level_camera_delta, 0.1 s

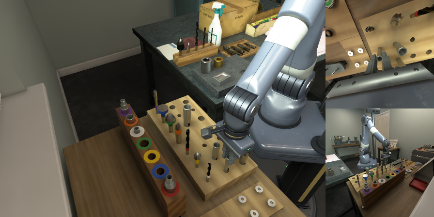R 169 600 419, -1 100 0, -46 0 89, 17. Base. Camera 1506, -4 67 74, 100 6 0

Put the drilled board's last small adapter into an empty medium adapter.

R505456503500500500491 B500500500
